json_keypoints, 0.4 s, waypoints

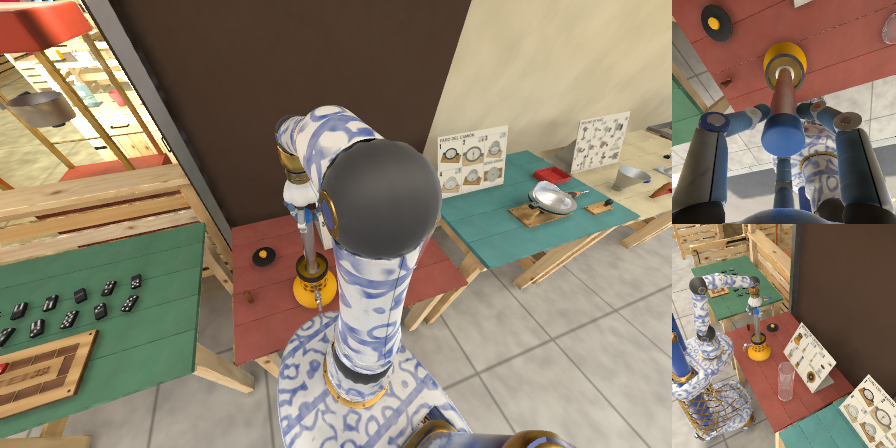R 401 -85 409, 1 1 -100, -92 -39 -1, 36, tips 0 -26 146, 23 12 146, -23 13 146. Base. Camera 3 104 873, 54 -40 -74, -60 -80 0
{"arm": {"points": [399.7, -86.2, 529.5, 426.6, -74.5, 409.8, 375.0, -96.2, 409.1], "thumb": [0.0, -26.5, 145.9], "index": [22.8, 11.6, 146.3], "middle": [-22.5, 12.9, 145.7]}, "base": [0.0, 0.0, 0.000]}

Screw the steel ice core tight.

{"arm": {"points": [399.4, -86.0, 529.8, 433.8, -71.0, 410.3, 367.3, -99.0, 409.4], "thumb": [0.0, -34.9, 146.0], "index": [30.2, 17.5, 146.4], "middle": [-29.8, 16.9, 145.8]}}
